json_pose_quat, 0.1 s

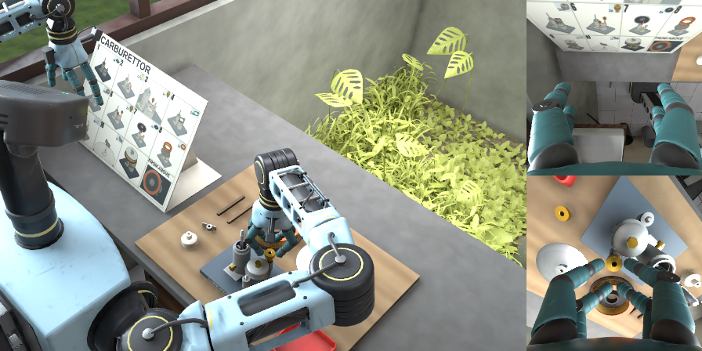R 466 -95 104, 0 0 -100, -63 78 0, 25, tips 18 -20 131, 19 21 131, -19 11 128, -19 -10 128. L 371 432 274, 0 0 -100, 0 -100 0, 112, tips 19 66 131, 19 -66 131, -19 -66 131, -19 66 131. Base. Camera -143 -593 1054, 55 48 -69, 69 -73 4
{"right": {"position": [0.466, -0.095, 0.104], "rotation": [0.000, 0.333, -0.943, 0.002], "gripper": 0.025, "thumb": [0.018, -0.020, 0.131], "index": [0.019, 0.021, 0.131], "middle": [-0.019, 0.011, 0.128], "ring": [-0.019, -0.010, 0.128]}, "left": {"position": [0.371, 0.432, 0.274], "rotation": [0.001, 1.000, 0.000, -0.001], "gripper": 0.112, "thumb": [0.019, 0.066, 0.131], "index": [0.019, -0.066, 0.131], "middle": [-0.019, -0.066, 0.131], "ring": [-0.019, 0.066, 0.131]}, "base": [0.000, 0.000, 0.000]}

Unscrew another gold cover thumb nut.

{"right": {"rotation": [0.000, 0.332, -0.943, 0.002], "gripper": 0.026, "thumb": [0.018, -0.021, 0.131], "index": [0.019, 0.022, 0.131], "middle": [-0.019, 0.019, 0.130], "ring": [-0.019, -0.019, 0.130]}, "left": {"rotation": [0.000, 1.000, 0.000, -0.001]}}
